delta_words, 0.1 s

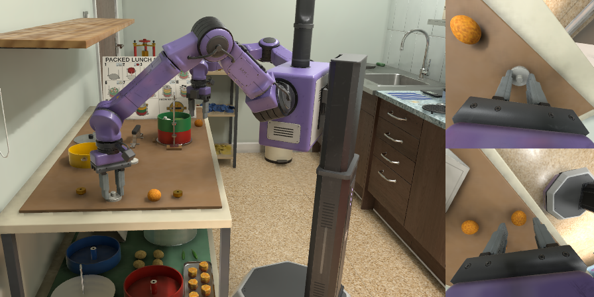R -94 472 1791, 0 100 0, 91 0 -42, 54. L -290 506 1068, 0 100 0, -82 0 -58, 32. Base. Camera 536, 1 33 94, 100 -2 0

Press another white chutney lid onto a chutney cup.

R right 0 L right 0 B500500500
